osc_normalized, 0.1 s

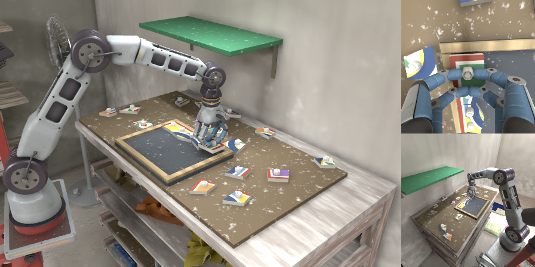R 909 -85 62, -1 0 -100, -97 -23 1, 14, tips 18 -15 130, 18 15 130, -18 6 131, -18 -5 131. Base. Camera 396 -1129 712, 37 80 -47, 91 -42 0

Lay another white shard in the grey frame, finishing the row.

[0.001, 0.003, -0.019, 0.000, 0.000, 0.000, 0.99, 0.000, 0.000, 0.000, 0.000, 0.000, 0.000, 0.000, 0.000, 0.000, 0.000, 0.000, 0.000, 0.000, 0.000, 0.000]
